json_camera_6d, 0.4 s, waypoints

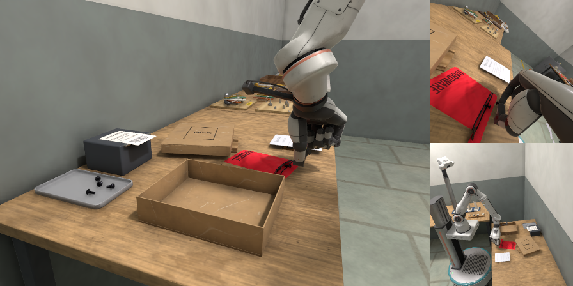R 218 49 678, 4 92 40, 54 -35 76, 0, tips 25 56 154, 26 76 156, 9 63 89, -14 60 80, -31 60 72. Base. Camera 283, 1 -95 -33
{"arm": {"position": [0.218, 0.049, 0.678], "rotation": [-0.838, -0.182, 0.515, 0.544, -0.354, 0.760], "gripper": 0.000, "thumb": [0.025, 0.056, 0.154], "index": [0.026, 0.076, 0.156], "middle": [0.009, 0.063, 0.089], "ring": [-0.014, 0.060, 0.080], "little": [-0.031, 0.060, 0.072]}, "base": [0.000, 0.000, 0.000]}

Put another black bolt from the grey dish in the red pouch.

{"arm": {"position": [0.206, 0.062, 0.688], "rotation": [-0.830, -0.189, 0.525, 0.557, -0.346, 0.755], "gripper": 0.000, "thumb": [0.024, 0.060, 0.152], "index": [0.027, 0.074, 0.155], "middle": [0.009, 0.063, 0.090], "ring": [-0.014, 0.061, 0.080], "little": [-0.031, 0.060, 0.072]}, "base": [0.000, 0.000, 0.000]}
